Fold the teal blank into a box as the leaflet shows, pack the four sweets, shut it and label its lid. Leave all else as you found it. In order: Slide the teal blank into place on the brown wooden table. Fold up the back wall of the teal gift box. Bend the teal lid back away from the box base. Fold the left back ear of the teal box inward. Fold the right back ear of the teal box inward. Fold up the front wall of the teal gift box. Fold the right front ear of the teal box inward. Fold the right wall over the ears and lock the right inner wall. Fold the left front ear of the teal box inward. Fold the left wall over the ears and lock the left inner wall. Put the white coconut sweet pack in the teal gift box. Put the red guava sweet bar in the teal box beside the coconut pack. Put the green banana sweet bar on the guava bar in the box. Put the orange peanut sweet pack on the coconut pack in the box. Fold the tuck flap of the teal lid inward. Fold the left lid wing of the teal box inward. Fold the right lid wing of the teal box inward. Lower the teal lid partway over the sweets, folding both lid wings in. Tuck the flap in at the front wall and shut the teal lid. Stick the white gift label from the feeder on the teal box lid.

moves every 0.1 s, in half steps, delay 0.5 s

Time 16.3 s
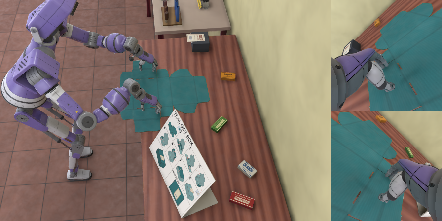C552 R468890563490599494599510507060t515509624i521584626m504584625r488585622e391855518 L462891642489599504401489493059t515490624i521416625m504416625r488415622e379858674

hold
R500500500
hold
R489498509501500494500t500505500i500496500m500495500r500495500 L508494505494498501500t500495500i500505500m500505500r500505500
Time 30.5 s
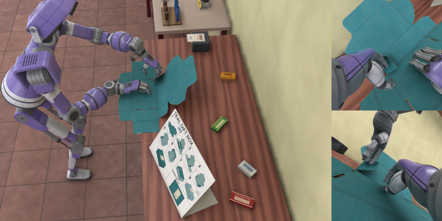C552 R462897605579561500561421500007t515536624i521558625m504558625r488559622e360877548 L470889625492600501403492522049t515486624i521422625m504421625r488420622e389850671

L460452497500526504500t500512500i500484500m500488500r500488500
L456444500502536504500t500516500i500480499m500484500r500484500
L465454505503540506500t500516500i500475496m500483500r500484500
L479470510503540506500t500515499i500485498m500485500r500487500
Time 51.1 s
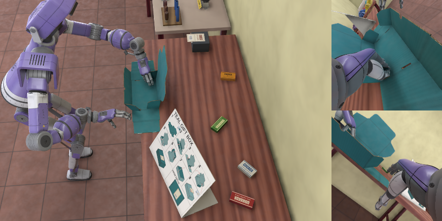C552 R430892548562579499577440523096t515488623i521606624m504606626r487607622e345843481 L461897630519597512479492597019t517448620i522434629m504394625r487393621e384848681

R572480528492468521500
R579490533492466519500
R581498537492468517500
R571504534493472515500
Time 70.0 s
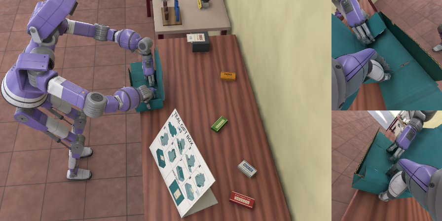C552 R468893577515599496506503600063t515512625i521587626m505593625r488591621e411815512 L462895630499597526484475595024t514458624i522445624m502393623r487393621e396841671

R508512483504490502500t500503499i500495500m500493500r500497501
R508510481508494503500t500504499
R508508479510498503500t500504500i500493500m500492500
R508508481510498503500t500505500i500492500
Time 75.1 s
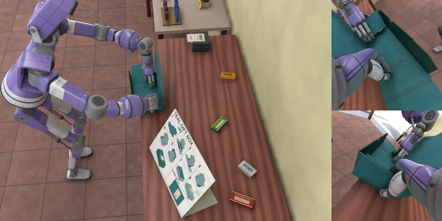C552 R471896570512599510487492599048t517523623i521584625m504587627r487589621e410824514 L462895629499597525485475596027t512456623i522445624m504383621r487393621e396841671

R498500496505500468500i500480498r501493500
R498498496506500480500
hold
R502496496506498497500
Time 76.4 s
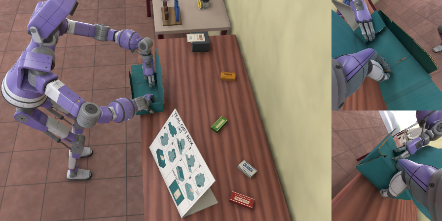C552 R471896569545589508488497599049t517525623i521586625m505592627r487587622e402822501 L462895629499597525485475596027t512456623i522445624m504383621r487393621e396841671

Rt498523492i502496502m500495501
hold
hold
Ri500515496
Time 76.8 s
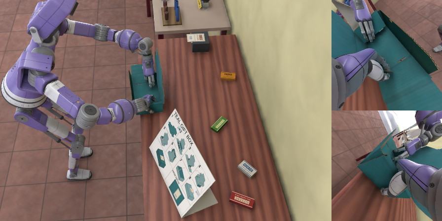C552 R470896569546588510487496599057t516527623i520591627m505608626r486587622e401823500 L462895629499597525485475596027t512456623i522445624m504383621r487393621e396841671

Rr501487499
Ri500515495
Ri500505498r501486499
Ri500498501
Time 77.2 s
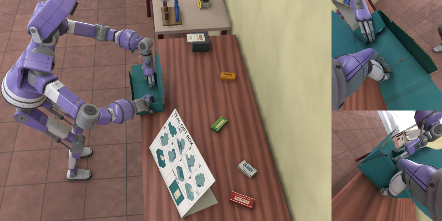C552 R470896569546588510487495599056t516527623i521594628m505602627r487586623e401823500 L462895629499597525485475596027t512456623i522445624m504383621r487393621e396841671

Ri500495502
Ri500495502
hold
hold
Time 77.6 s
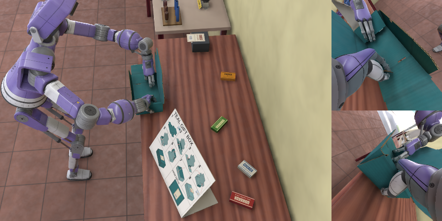C552 R470896569546588510487495599063t516527623i521609623m505602627r486586623e401823500 L462895629499597525485475596027t512456623i522445624m504384621r487393621e396841671

hold
Rt498485501r502500498
Rt496474500r504501498
Rr504502497
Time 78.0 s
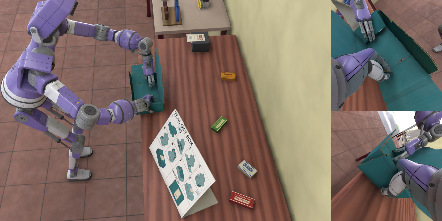C552 R470896569546588510487495599061t516527623i521604625m505602627r486586623e401823500 L462895629499597525485475596027t512456623i522445624m504384621r487393621e396841671

Rt498484499r503499498
Rt500498500r501497500
Rt501505501r498494502
Rt501507501r496494503
Rr495494503
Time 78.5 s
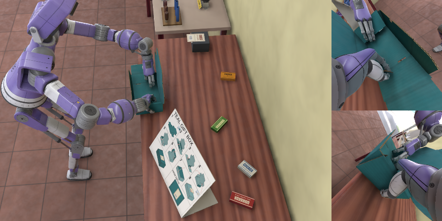C552 R471896570546588511487495599071t514517624i521604625m505602627r488587621e401823501 L462895629499597525485475596027t512456623i522445624m504383621r487393621e396841671

Rt500503500r495494503
Rr497495501
Rt500501500r500497499
Rr504502498
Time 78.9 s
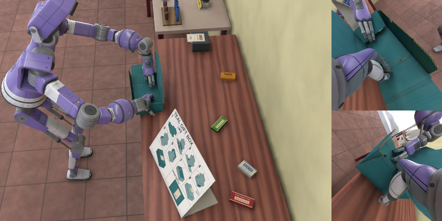C552 R471896570546588510487495599082t513505624i521604625m505602627r489587621e401823501 L462895629499597525485475596027t512456623i522445624m504383621r487393621e396841671

Rr506506497
Rr506506497e496510500
Rr506505497e488526499
Rr503500498e484536499
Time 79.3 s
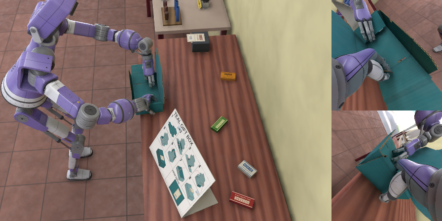C552 R470896570546588510487495599078t513509624i521604625m505602627r484584624e401823500 L462895629499597525485475596027t512456623i522445624m504383621r487393621e396841671

Rr500494500e482538500
Rr495491502e482540502
Rr494494503e481540506
R502502500r495494503e481540508
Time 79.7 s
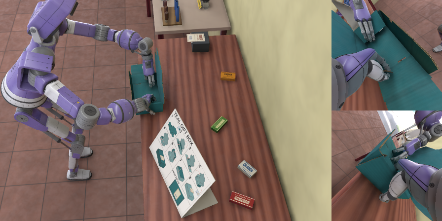C552 R471896570546588510487495599078t513510624i521604625m505602627r490591620e400825500 L462895629499597525485475596027t512456623i522445624m504383621r487393621e396841671

Rr496493503e481540510
Rr498493502e481544514
Rr501495500e485536515
Rr505498498
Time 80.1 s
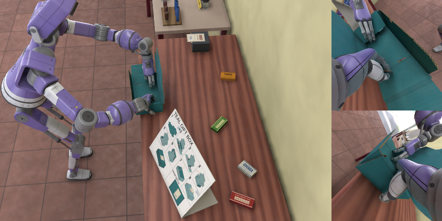C552 R470896570546588510487495599078t513510624i521604625m505602627r487587621e397834501 L462895629499597525485475596027t512456623i522445624m504383621r487393621e396841671

Rr506504497
Rr506506497
Rr505506496
Rr503504498
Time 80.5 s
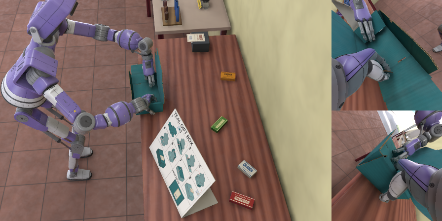C552 R470896570546588510487495599078t513510624i521604625m505602627r484583624e393842504 L462895629499597525485475596027t512456623i522445624m504383621r487393621e396841671

Rr498499500
Rr494494503
Rr494494503
R492496499500506504500r495494503
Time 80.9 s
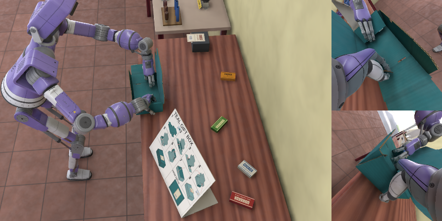C552 R471896569546588510487495599078t513510624i521604625m505602627r491590620e393842504 L462895629499597525485475596027t512456623i522445624m504383621r487393621e396841671

R472486498499516514500r496493503
R452482494500522522500r499492502
R440480495500526524500r504493500
R434486494500524522500r506498498
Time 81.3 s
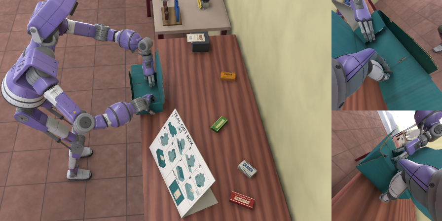C552 R470896570546588510487495599078t513510624i521604625m505602627r487588621e393842504 L462895629499597525485475596027t512456623i522445624m504383621r487393621e396841671

R432490494502522520500r506505497
R438496495503524516500r506506497
R450498502501532510500r505506497
R465500509499536506500r501504497
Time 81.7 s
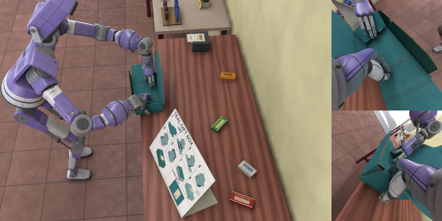C552 R461892568536593504502495600078t513510624i521604625m505602627r484583624e389840498 L462895629499597525485475596027t512456623i522445624m504383621r487393621e396841671

R481500512500536504500r496501500
R493502515502536502500r494496502
R502502518502538500500r494494503
R511500517500538500500r495494503
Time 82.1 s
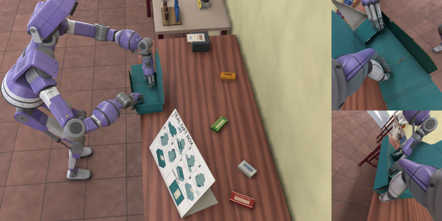C552 R448891567526597499522495597078t513510624i521604625m505602627r492589620e382838491 L462895629499597525485475596027t512456623i522445624m504383621r487393621e396841671

R517500517500536500500r496493503
R523502516500530500500r499493502
R527502512500518500500r503495501
R528506506498512502500r506499498
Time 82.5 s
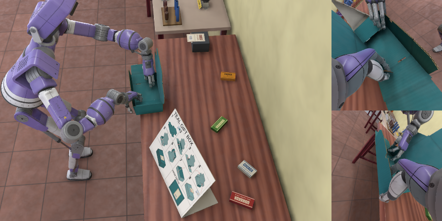C552 R445891570524597493547495588078t513510624i521604625m505602627r487588621e380842492 L462895629499597525485475596027t512456623i522445624m504383621r487393621e396841671

R520514502496518504500r505506497
R514518497494520505500t500504500r505506497
R508516497494516505500t500507500r503507497
R506512497496510504500t500510499r499506498
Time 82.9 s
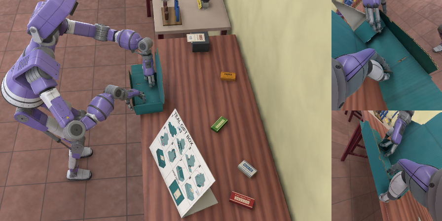C552 R449891573522597489564495577078t513510624i521604625m505602627r485581624e382848498 L462895629499597525485475596027t512456623i522445624m504383621r487393621e396841671

Rt500512499r494504500
Rt501512499r494498503
Rr494494504
hold
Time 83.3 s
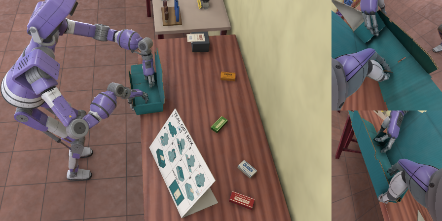C552 R451892573517597483573499568081t515507624i521604625m505602627r492588620e384851503 L462895630499597525485475596027t512456623i522445624m504383621r487393621e396841671

Rt500497501r499493501
Rt499494501r500489500
R502500500t499493501r500487499
R495490510498500504500t499494500r499486499
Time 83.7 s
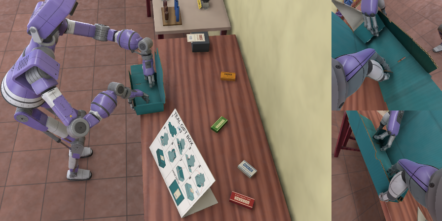C552 R451893573517597482574500567076t515512624i521604625m505602627r488591621e384851504 L462895630499597525485475596027t512456623i522445624m503383621r487393621e396841671

R489478517496498506500t500501500r498486499
R488468521493498507500t500504500
R493470513495494508500r499501500
R498484500498480504500r500512501
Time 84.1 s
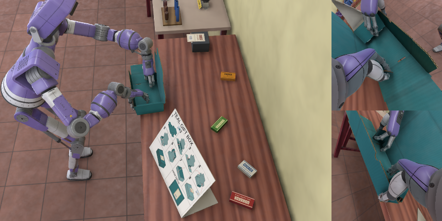C552 R451893574517597482574499567081t515507625i521604625m505602627r488588622e384851504 L462895630499597525485475596027t512456623i522445624m504383621r487393621e396841671

R501496490500470502500r503515501
R503502486500468500500t500501499r505515500
R505502486500466500500r506514498
R507502485500466500500t499502499r503507498
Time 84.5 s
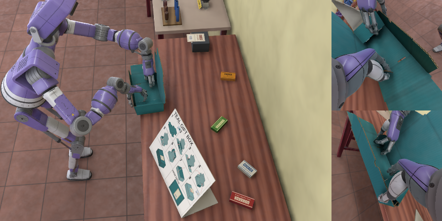C552 R449887577514597479572505569080t515508625i521604625m505602627r486575621e388850506 L462895630499597525485475596027t512456623i522445624m504383621r487393621e396841671

R507502487500472500500r498497500
Rr496490501
Rt497500500r496490501
Rt496499501
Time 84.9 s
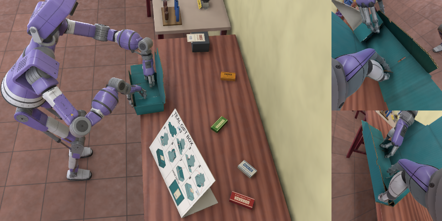C552 R449886575518597482554505584079t517509624i521604625m505602627r491594621e387846501 L462895630499597525485475596027t512456623i522445624m503383621r487393621e396841671

Rt496497501
Rt496497501i501508497m499515497r500511500
Rt496498500i502506498r500515499
Ri502506498m499515496r499515498
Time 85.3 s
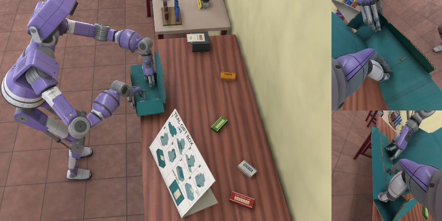C552 R449886573520597485544505590077t517511624i521604625m505602627r489590621e387843499 L462895630499597525485475596027t512456623i522445624m503383621r487393621e396841671

Rt497502498i502506497m500515494r498514497
Ri501506497m500515493r498514496
Rt497504499i501506497m500514493r498514495
Rt498505499i501506497m500514491r499514494
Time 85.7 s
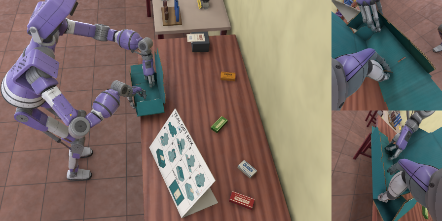C552 R450886573520597485544505590089t516508625i522609623m504613625r487596621e387843499 L462895630499597525485475596027t512456623i522445624m503383621r487393621e396841671

Rt498503500i501506497m500512492r499514493
Rt499502500i500506497m500510493r499513492
Rt499502501i500506497m500506496r499512492
Rt500503502i500506497m500505497r499509494
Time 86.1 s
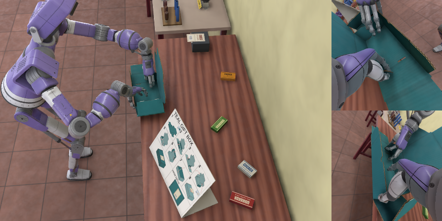C552 R450886573520597485544505590096t516508624i524612622m504629619r485612618e387844499 L462895629499597525485475596027t512456623i522445624m503383621r487393621e396841671

Rt500507501i501506497m500504497
Rt497505500i501505497m500504497r500504497
R504500500504504500500t496494499i501505496m500504496r500504497
R506496497514516497500t496493499i500505496m500504497
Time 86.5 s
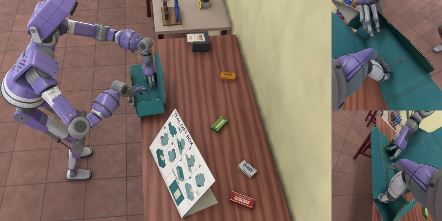C552 R450886573520597485544505590096t516509624i524618619m504644609r484629609e387844499 L462895630499597525485475596027t512456623i522445624m503383621r487393621e396841671

R509492493522524496500i500505496m500503497r500503498
R509492491527528494500t500496500r500503498
R509492491525528494500t502497500i501506496e467508481
R507492491525528492500t503497500r499503498e467510483
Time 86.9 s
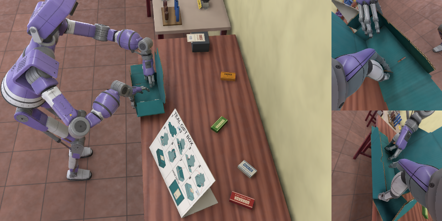C552 R450886573520597485545504589096t516509625i525624615m504650605r483638603e387844499 L462895630499597525484475596027t512456623i522445624m503383621r487393621e396841671

R507492491523528490500t503497500i501505496r499503498
R505494490521530490500t503497500i500505496
R505494490521530490500t502497500i500505496r500501499
R503496490521532488500t501497500i500505496
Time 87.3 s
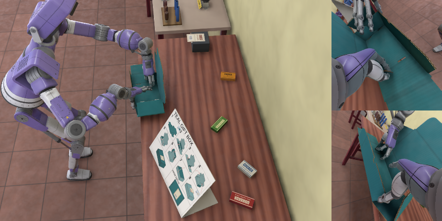C552 R451884572522598497560489580096t515502624i525626614m504653602r483642600e382845496 L462895630499597525485475596027t512456623i522445624m503383621r487393621e396841671

R503496488519532488500t500498500i501505495
R501496488519530488500t499498499i501505495
R501496488521530490500t498497499
R501498488521530490500t497497499i500505495
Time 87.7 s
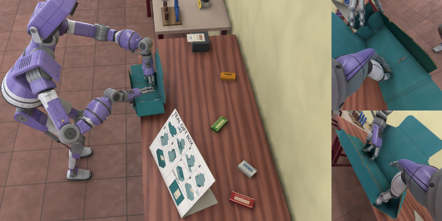C552 R452882570529595508574473562096t519497624i525631610m504653602r482645598e375848494 L462895629499597525485475596027t512456623i522445624m503383621r487393621e396841671

R501500488521532492500t497497499i500505495
R501500486523530494500t497498499i500505495
R501502486524530496500t497498499i501504495
R501504486526528498500t498497499i501504495
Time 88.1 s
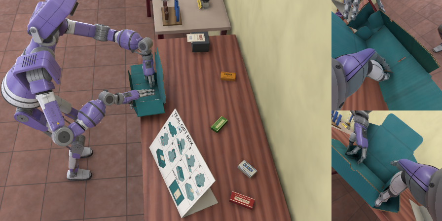C552 R453881568540591514582458539096t519493623i526636606m504653602r482645597e364856496 L462895629499597525485475596027t512456623i522445624m503383621r487393621e396841671

R501504488528526500500t498497499i501504495
R501506486530524503500t499497499
R501508486530522505500t499497499i500504495
R501510488529522509500t499497499i500503496
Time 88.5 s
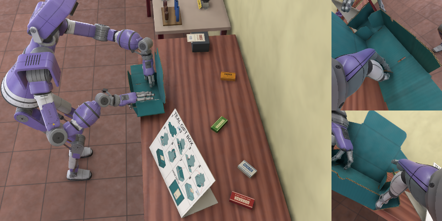C552 R453880564549585520586449508096t515489622i526641600m504653602r482645597e351867506 L462895629499597525485475596027t512456623i522445624m503383621r487393621e396841671

R503510488531520511500t499497499
R503512488533518511500i500501499
R501514490533518511500t499497499
R501516490531516513500e492504517
